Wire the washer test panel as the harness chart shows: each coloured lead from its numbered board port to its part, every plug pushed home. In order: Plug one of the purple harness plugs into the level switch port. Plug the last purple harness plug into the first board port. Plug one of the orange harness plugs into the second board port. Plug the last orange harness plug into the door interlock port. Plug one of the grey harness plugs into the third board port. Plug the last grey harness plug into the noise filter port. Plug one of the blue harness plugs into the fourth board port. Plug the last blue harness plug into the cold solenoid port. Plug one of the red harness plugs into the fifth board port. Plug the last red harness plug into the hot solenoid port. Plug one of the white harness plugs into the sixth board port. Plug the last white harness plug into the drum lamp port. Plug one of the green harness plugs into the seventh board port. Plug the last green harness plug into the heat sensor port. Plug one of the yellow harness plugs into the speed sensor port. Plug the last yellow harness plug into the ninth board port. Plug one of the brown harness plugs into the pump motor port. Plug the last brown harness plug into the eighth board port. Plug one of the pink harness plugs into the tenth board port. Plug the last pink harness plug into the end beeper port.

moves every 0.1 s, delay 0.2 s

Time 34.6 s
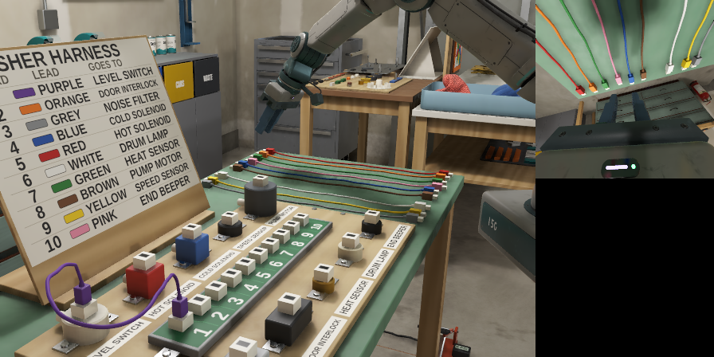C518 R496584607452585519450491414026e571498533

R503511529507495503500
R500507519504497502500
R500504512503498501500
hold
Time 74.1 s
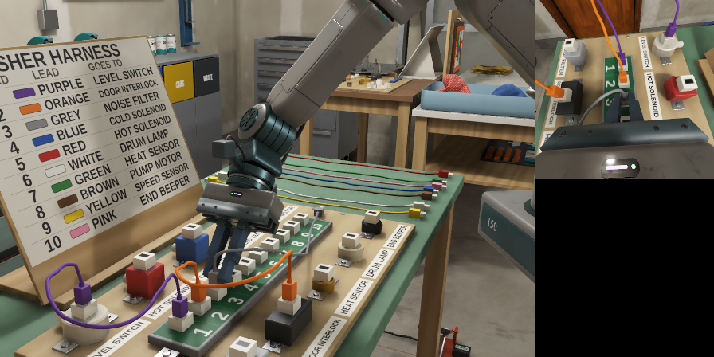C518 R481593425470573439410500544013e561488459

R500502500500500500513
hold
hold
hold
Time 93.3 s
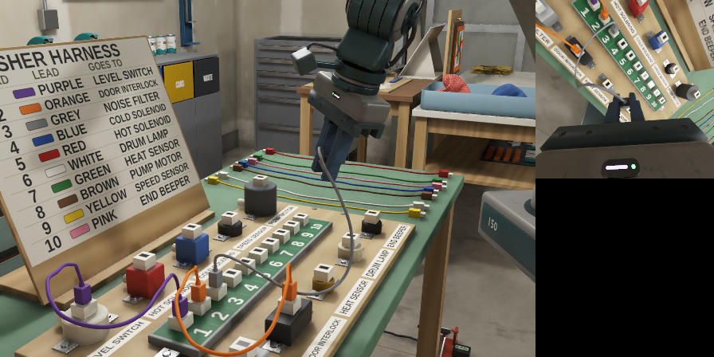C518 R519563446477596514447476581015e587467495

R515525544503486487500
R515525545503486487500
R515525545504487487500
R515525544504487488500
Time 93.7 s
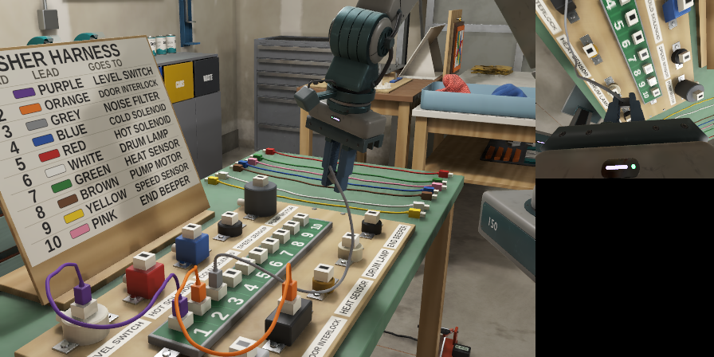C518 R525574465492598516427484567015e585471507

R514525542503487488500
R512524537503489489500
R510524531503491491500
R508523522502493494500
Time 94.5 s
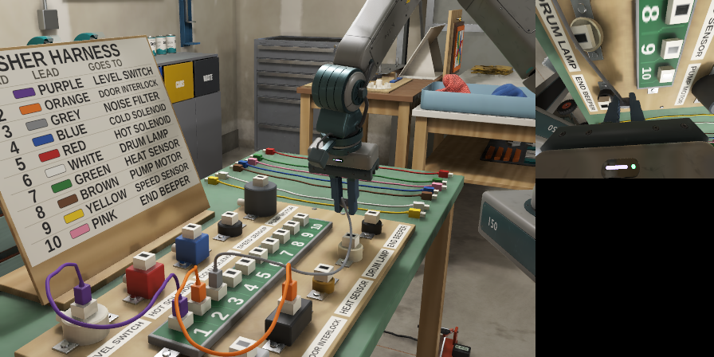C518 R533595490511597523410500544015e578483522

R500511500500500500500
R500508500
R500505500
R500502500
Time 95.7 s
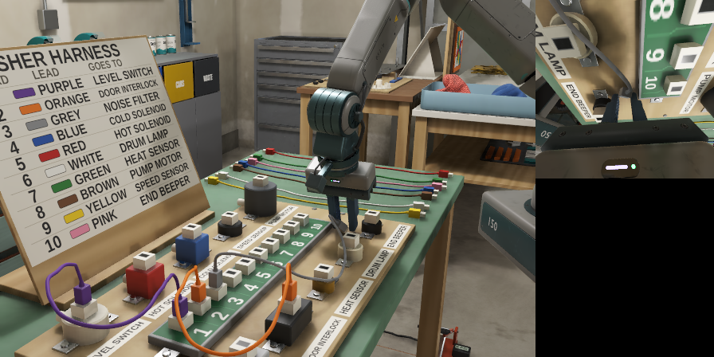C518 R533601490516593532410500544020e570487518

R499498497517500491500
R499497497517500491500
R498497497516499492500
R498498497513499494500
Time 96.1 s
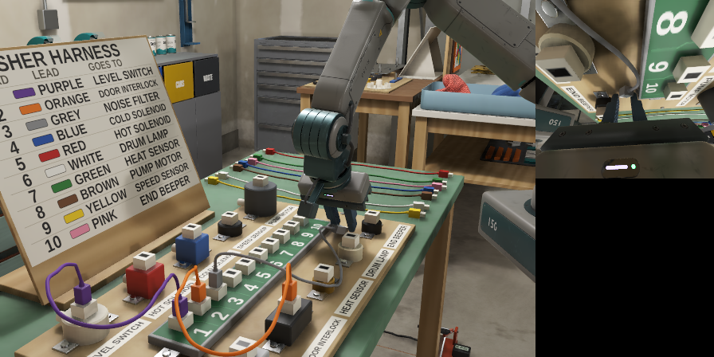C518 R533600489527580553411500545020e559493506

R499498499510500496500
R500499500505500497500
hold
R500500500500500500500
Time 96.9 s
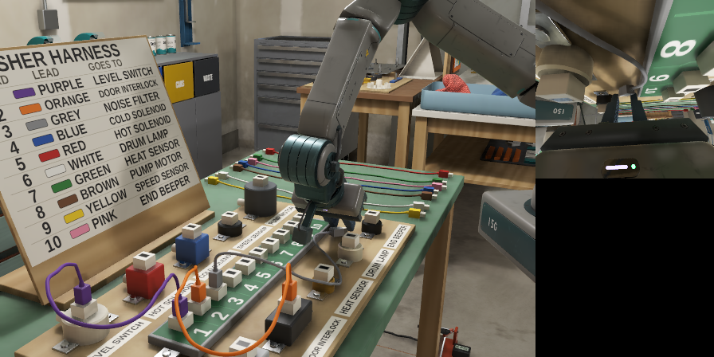C518 R532599488532569565410500545020e554497499

R500500499499502501504
R500501499499506501500
R500501498498511502500
R499501496497514502500
R499501495496516503500e500505512
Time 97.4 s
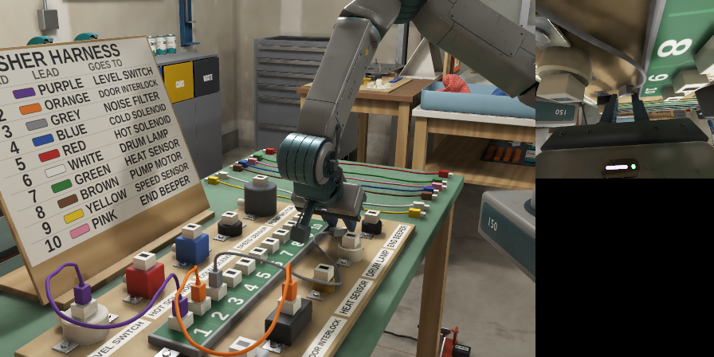C518 R532599488535570562413500550024e554498500

R499501495496517503500e501504512
R497501495497515503500e500503508
R495501495498512502500
R495502494498507501500
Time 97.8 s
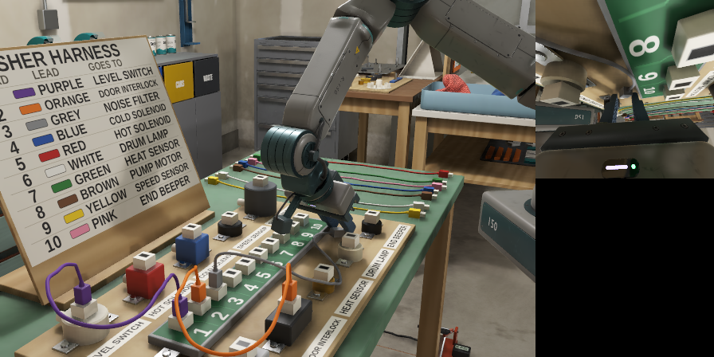C518 R531600486545575548427499568024e554499504

R494502495
R494502495
R494502496500499501477
R495501497499499501500
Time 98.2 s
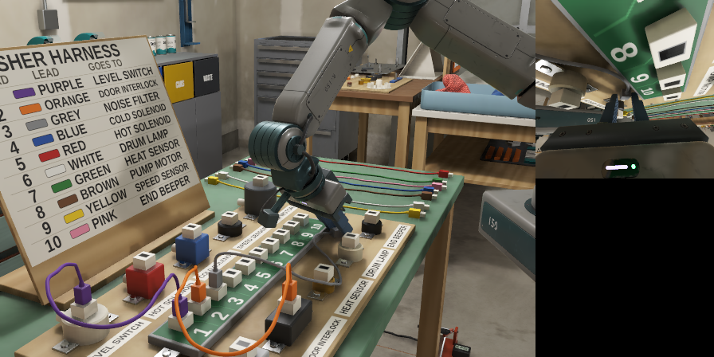C518 R530600484549576543434500575023e553501505

hold
hold
hold
hold
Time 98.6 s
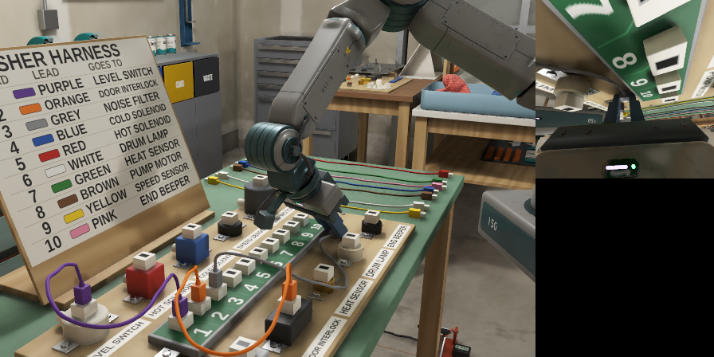C518 R529600483548577543434500575015e553501504

R500499500
R500496500
R500491500
R499486499
R495480496500502501500
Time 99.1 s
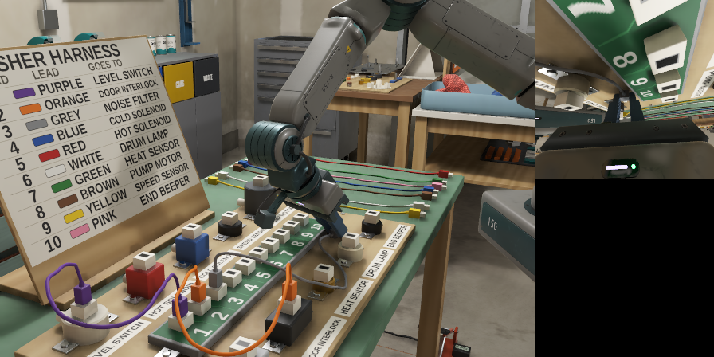C518 R529599483548577543433500574015e554499504

R489475493499503503500
R484471489498505505500
R478468486497507506500
R472467481496508508500
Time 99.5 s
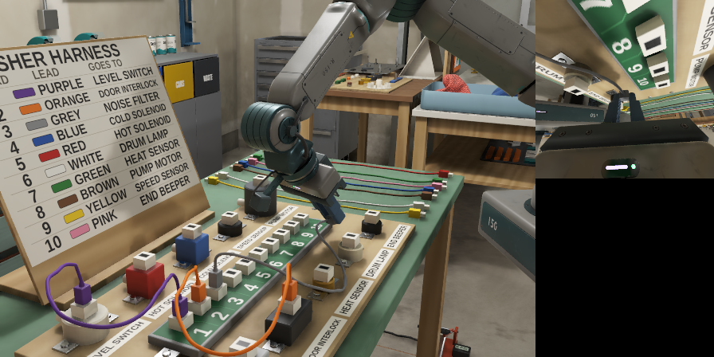C518 R526590481547579540436499576015e557494503

R467466478495509510500
R465465476495510511500
R464465476495511510500
R463465475494511511500
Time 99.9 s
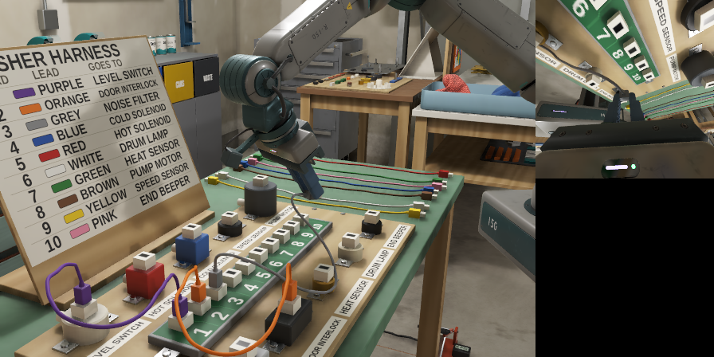C518 R514576473540587529446497584015e558491499

R462465475494511511500
R463464475495511511500
R463466475495511511500
R467470473495512511500
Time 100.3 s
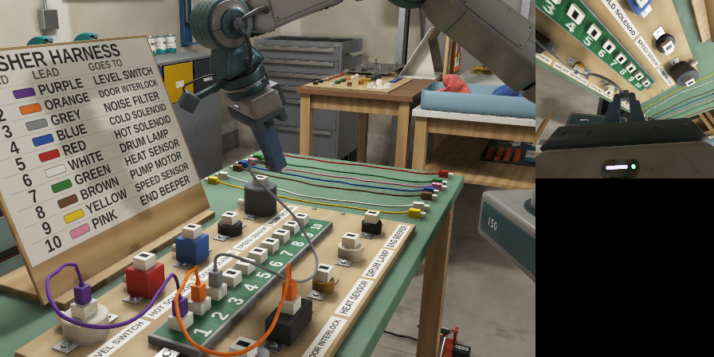C518 R498560462530594516461497592015e557492493

R473475470496512510500
R481482465497512509500
R488490461498513509500
R497498457499514509500
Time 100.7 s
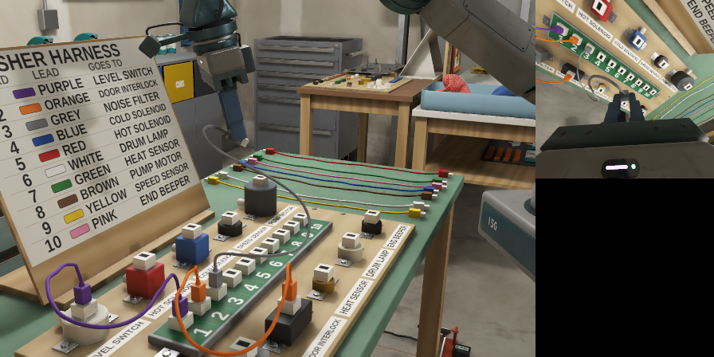C518 R485548450517598506478498598015e554494484

R505504453500514508500
R511509450500514507500
R513512449500514506500
R513513449501515506500
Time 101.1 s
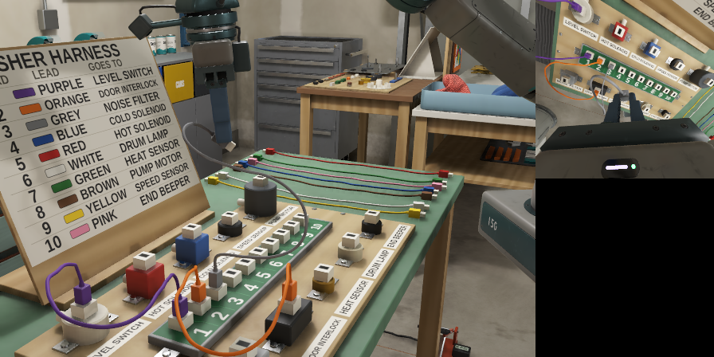C518 R485548431506600502498498600015e556491476

R513513449501515507500
R512514452501513508500
R510514457502512509500
R507514464503510511500
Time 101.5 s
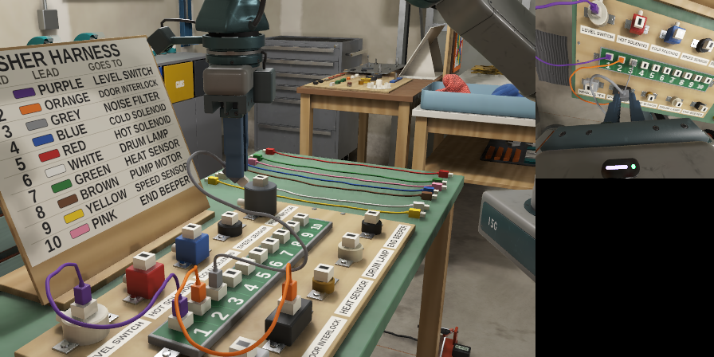C518 R490553409497600502520498598015e558490465

R505514470504508513500
R502514477505507515500
R499514483506505516500
R497514486507504517500
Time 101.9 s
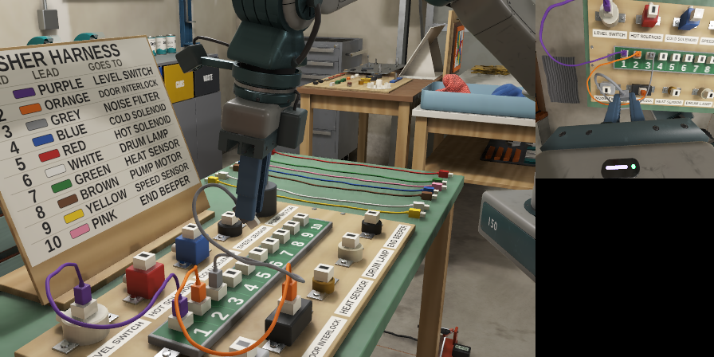C518 R493559394481598509534498594015e562489454

R497514488507503517500
R497514488507503518500
R497514489508503518500
R498515490508503516500
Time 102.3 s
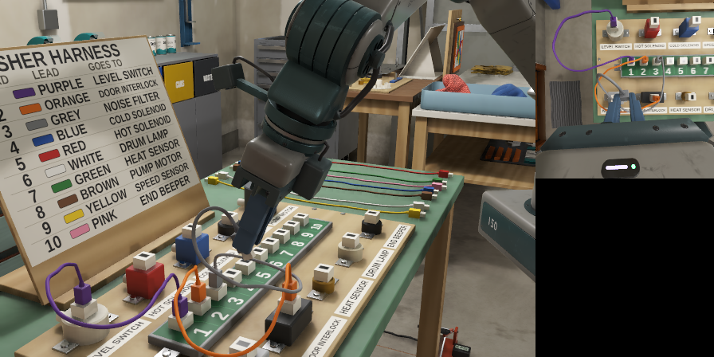C518 R492565388459589519540499592015e567489444

R498516491507502514500
R498516493505502512500
R499516494503501509500
R499515496502501506500
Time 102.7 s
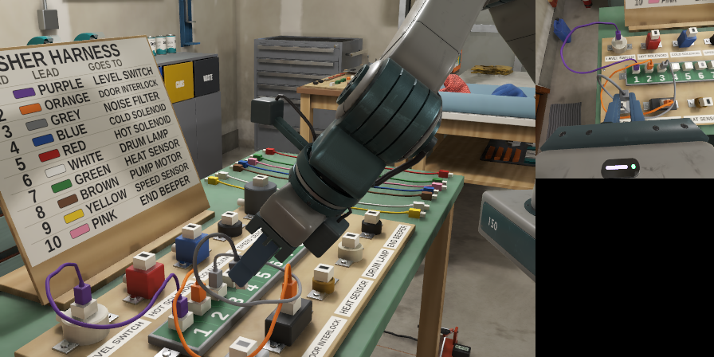C518 R491572384441575529543499590015e570493433

R500514499502501503500
R500510500
R500506500500500501500
hold
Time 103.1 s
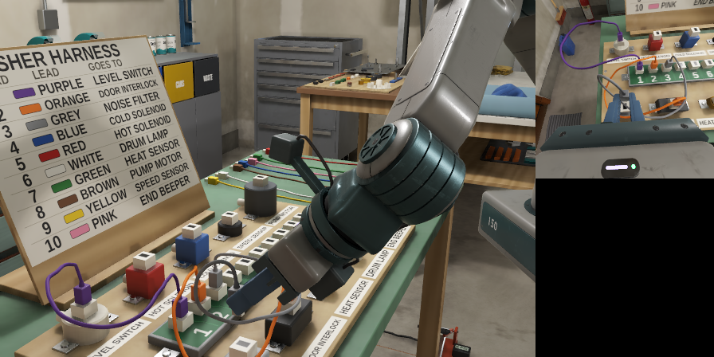C518 R491578382436570533545499589015e570497429

hold
hold
R501501499501500498500
R501502496503500496500
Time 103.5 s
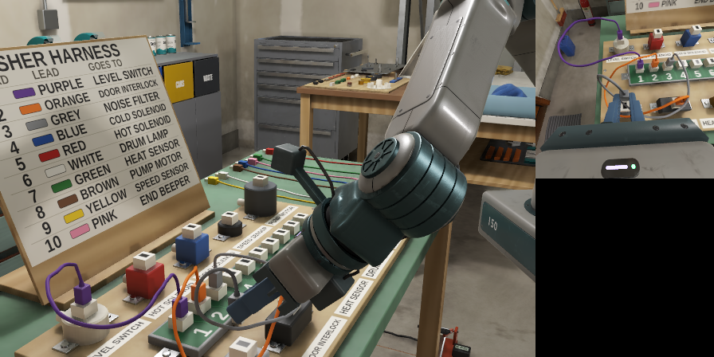C518 R491579382435569532545500589015e570497429

R502503492506500493500
R503504489508500490500
R503506488509500489500
R502507490509500489500
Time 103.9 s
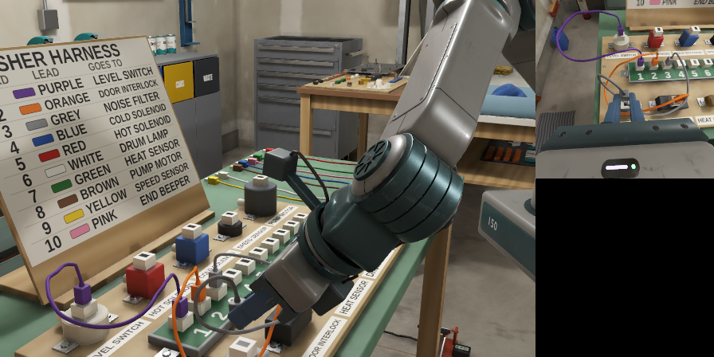C518 R492580379442572538544489589015e568503426

R502508492508500489500
R501507494506499490500
R500506496505500493500
R500504499503500496500
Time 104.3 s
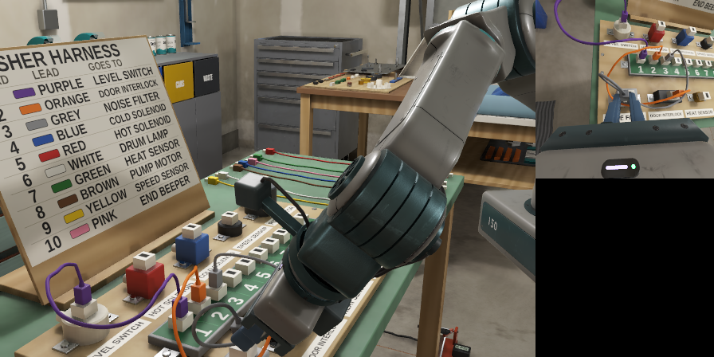C518 R493583375454576547541471587015e566515419

R500502499
hold
R500499500500500500500
hold
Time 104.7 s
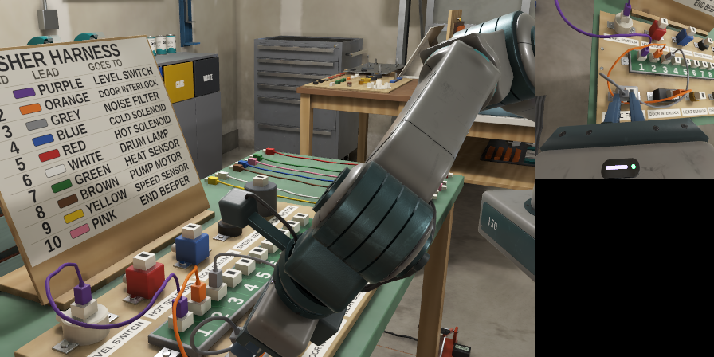C518 R493584375457576549540467586015e566520418

hold
R499495501
R497489503
R494487509499500502500
R491490514497501504500
R490497516495501507500
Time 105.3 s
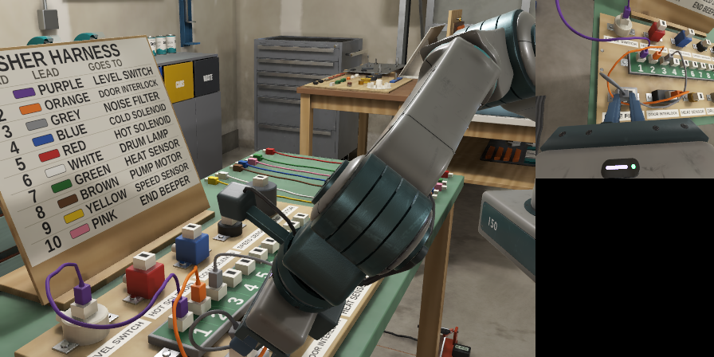C518 R492582376457576549540468586015e565517419

R492504514494500509500
R497509510493500511500
R501512504492500512500
R504509498493500510500
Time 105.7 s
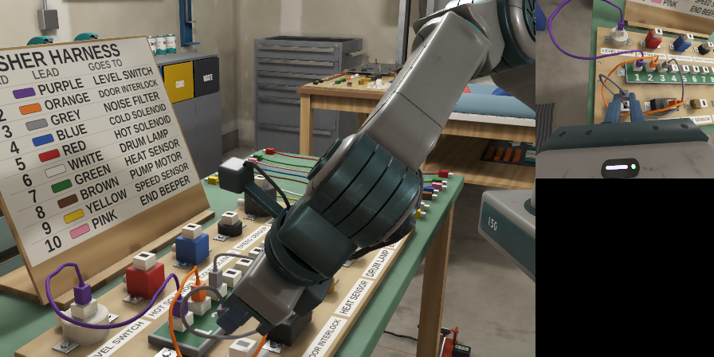C518 R488581382448574544543478588015e565507426

R506504493495500507500
R508500489496500506500
R509500488496500506500
R510500487497500505500
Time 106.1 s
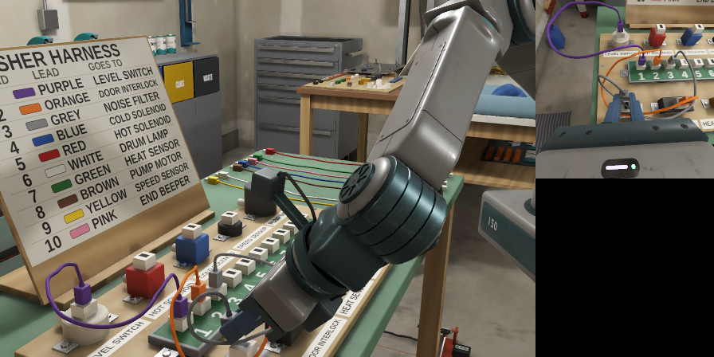C518 R490584380439570537545493589015e568504425

R511501486498500504500
R510503487
R508505489499500501500
R505506492
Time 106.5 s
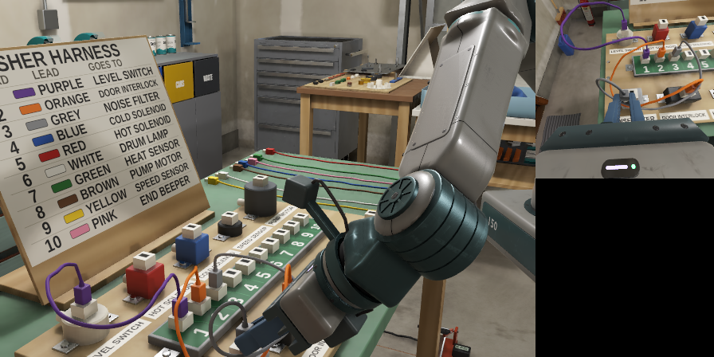C518 R494585375434567534545500589015e571504422

R503506495
hold
R501501499
hold
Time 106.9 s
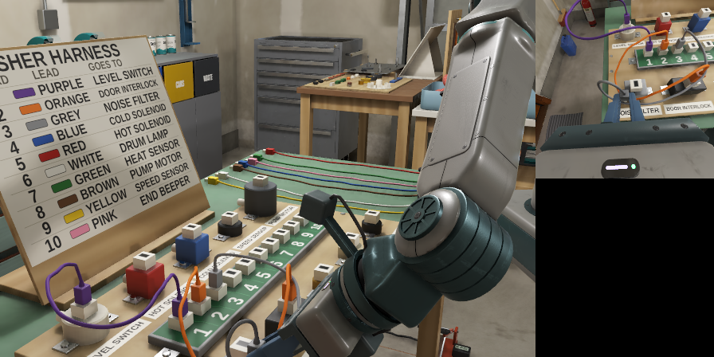C518 R496587371434567533545500589015e571505420

hold
hold
R500496502
R499493504
R497492508500500501500
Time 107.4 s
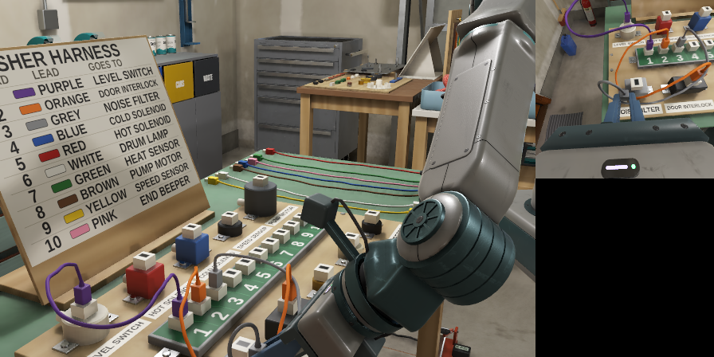C518 R497587371434567533545500589015e571505420

R495493512
R493495516
R492498518
R493500515
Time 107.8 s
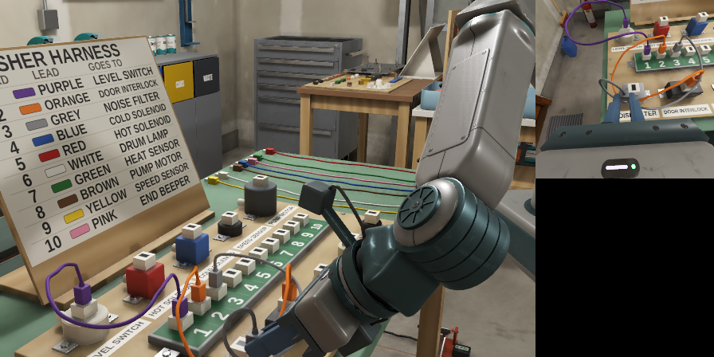C518 R495584375433567533545501589015e571501424

R495500511
hold
R499500502
hold
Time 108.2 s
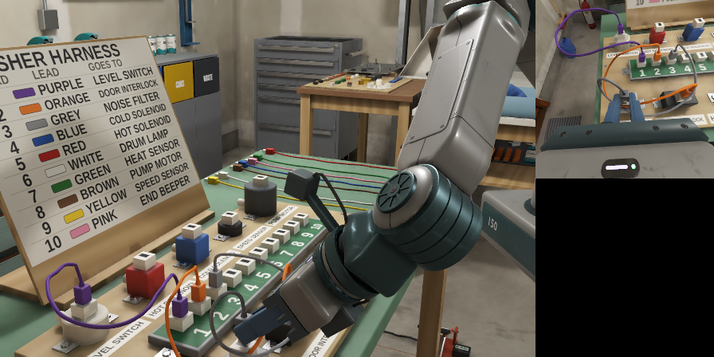C518 R492584381433567533545501589015e570500426

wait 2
R500501500
R500502499
R500503499
R500504500
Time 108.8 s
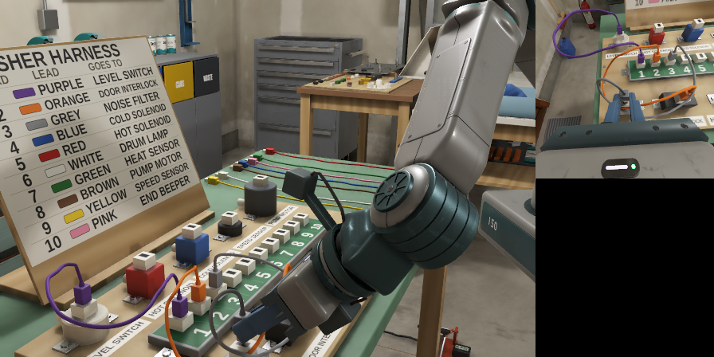C518 R492584381433567533545501589015e570500426

R499505501500500499500
R499506500
R499506500
hold
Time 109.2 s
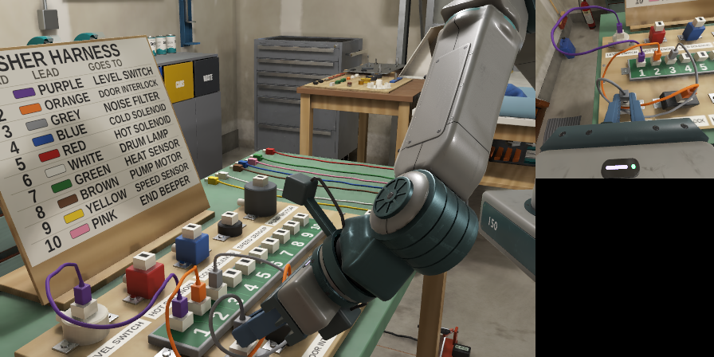C518 R492585381434567534545500589015e570501426

hold
R499504500
hold
R498507501
R498510501
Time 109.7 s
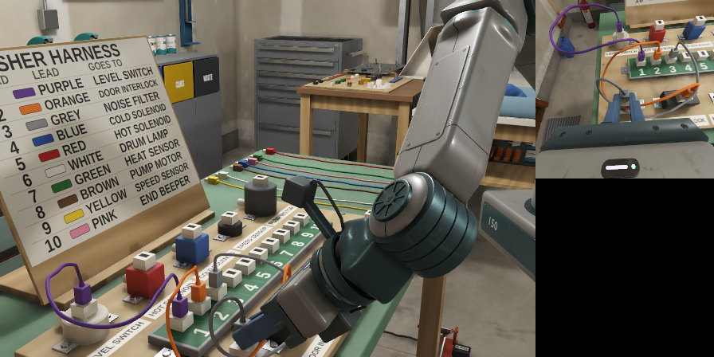C518 R492586381434567534545500589015e570501425

R497513502
R497515502499500498500
hold
hold
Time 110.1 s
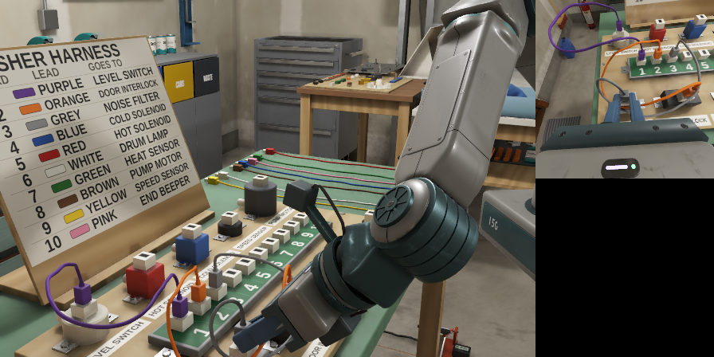C518 R492587381433567533545501589015e569502425

R499506501501499499500
R500501500
R500500500
hold
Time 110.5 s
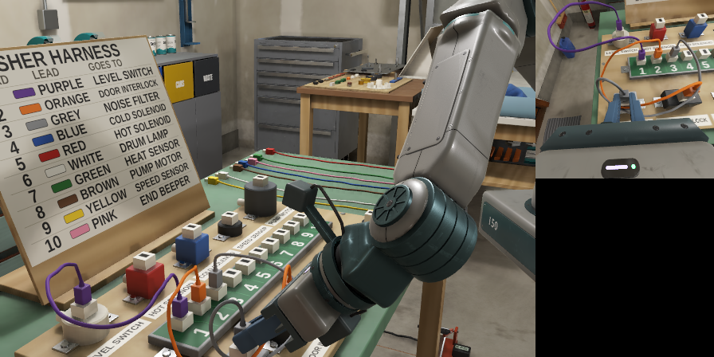C518 R492587381434567533545500589015e569501425

hold
R500500501500500501510
R500500501500500501507
hold
hold
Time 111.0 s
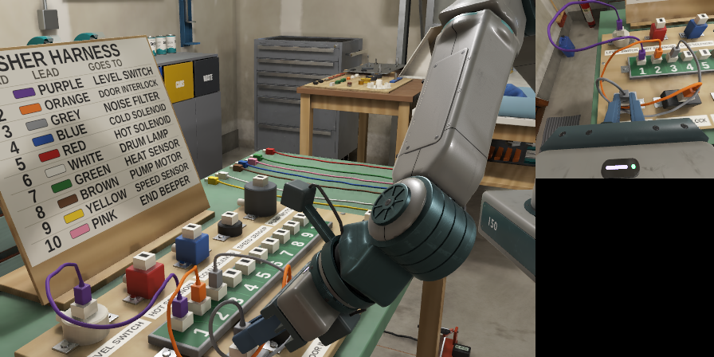C518 R492587381433567533545501589024e570501426

R500499500
R500497500
R500496500
R500497500
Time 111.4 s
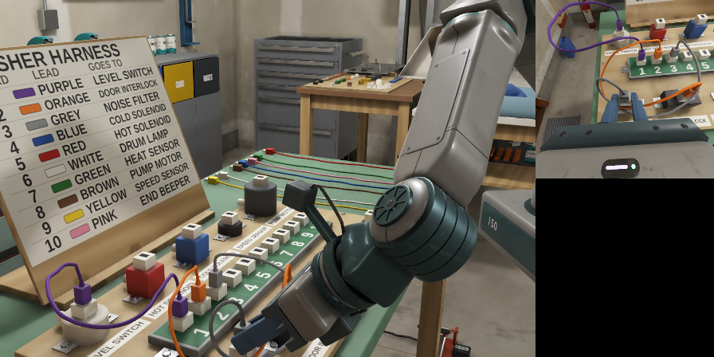C518 R492587381433567533545500589022e570501426

hold
R500500500500500500478
hold
hold
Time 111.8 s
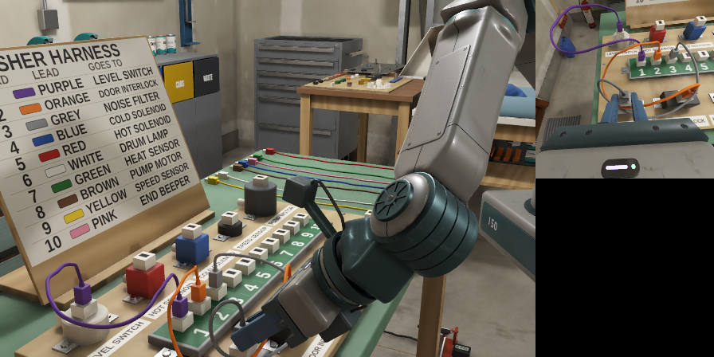C518 R492586381433567533545500589021e570501426

hold
R500501500
R499505501500500499500
R498509501
R497512501
R497514501499500498500
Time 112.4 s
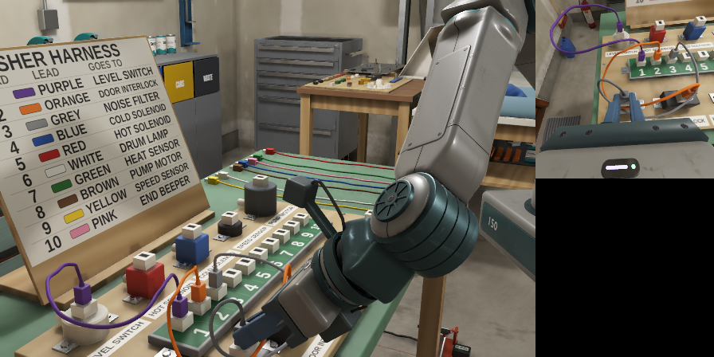C518 R492586381433567533545500589015e570501426

hold
hold
R499508501500500498500
R500502500500500499500
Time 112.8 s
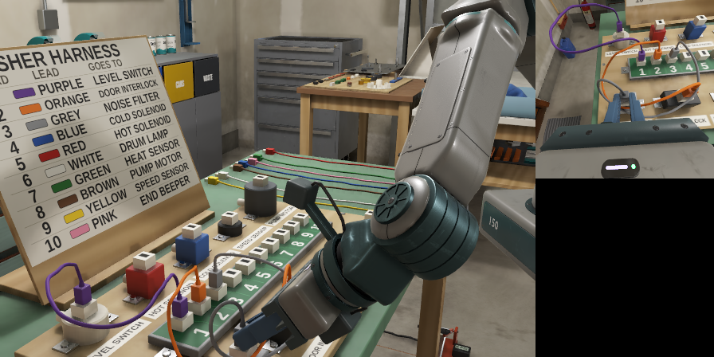C518 R492586381433567533545501589015e569501425

R500499500
R500497500
hold
hold
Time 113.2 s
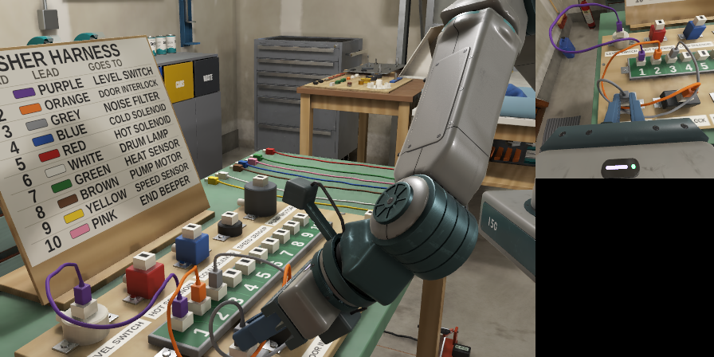C518 R492586381434567533545500589015e570501426

R500499501
R500501501
R500502501
R500502500501500500512
hold
